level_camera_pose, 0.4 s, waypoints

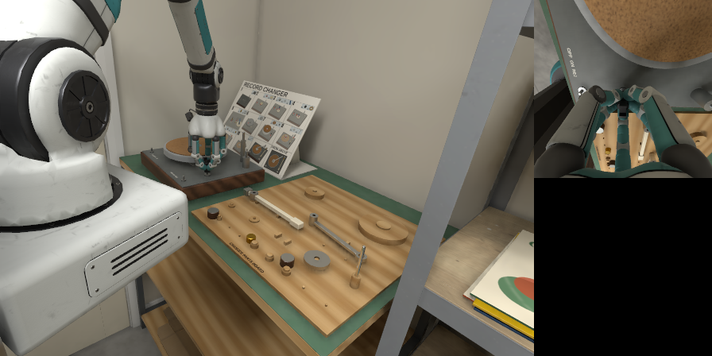R -148 349 844, 0 100 0, 97 0 -23, 12, tips 0 -13 146, 13 -4 146, 8 11 146, -8 12 146, -13 -4 146. Base. Camera 436, 3 41 91, 100 -8 0
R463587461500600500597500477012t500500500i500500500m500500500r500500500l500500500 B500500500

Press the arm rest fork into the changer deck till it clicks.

R463589461500600500597500477000t500519488i475508482m484480482r514477481l525510481
